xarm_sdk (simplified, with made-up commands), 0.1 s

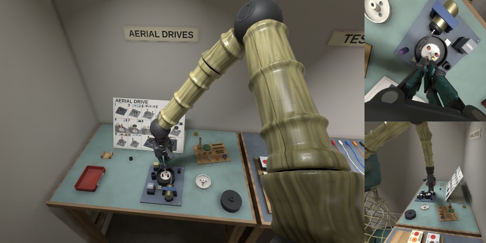R 656 -216 914, 0 -1 -100, 17 99 -1, 7. Base. Head -27 39. Camera 126 -39 1633, 69 -36 -63, -46 -89 0
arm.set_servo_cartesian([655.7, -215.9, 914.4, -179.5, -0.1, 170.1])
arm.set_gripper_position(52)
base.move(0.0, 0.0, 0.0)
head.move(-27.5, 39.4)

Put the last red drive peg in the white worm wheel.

arm.set_servo_cartesian([655.5, -217.2, 912.1, -179.6, -0.1, 170.1])
arm.set_gripper_position(0)
base.move(0.1, 0.0, 0.0)
